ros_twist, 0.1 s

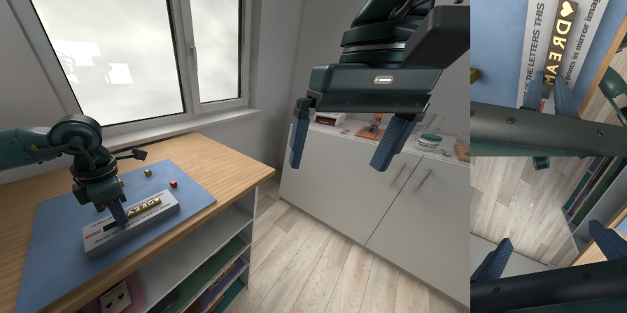R 326 -132 243, 0 0 -100, 0 100 0, 110. L 365 295 51, 0 0 -100, -69 -72 -1, 17. Base. Camera 120 5 358, 88 5 -48, 6 -100 0

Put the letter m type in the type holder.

right_twist: {linear: {x: 0.000, y: 0.000, z: 0.000}, angular: {x: 0.00, y: 0.00, z: 0.00}}
right_gripper: {position: 0.110}
left_twist: {linear: {x: 0.000, y: 0.000, z: 0.000}, angular: {x: 0.02, y: -0.03, z: 0.00}}
left_gripper: {position: 0.028}
cmd_vel: {linear: {x: 0.000, y: 0.000}, angular: {z: 0.00}}
